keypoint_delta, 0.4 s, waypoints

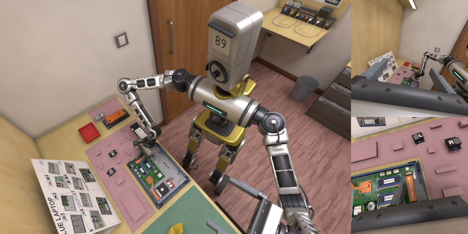R -235 990 433, -48 79 -39, -65 -1 76, 25. L 105 490 100, -82 7 57, 58 3 82, 110. Base. Camera 1020, -2 80 60, 100 3 0

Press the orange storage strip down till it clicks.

R500490503498500502504501495 L500500500 B500500500
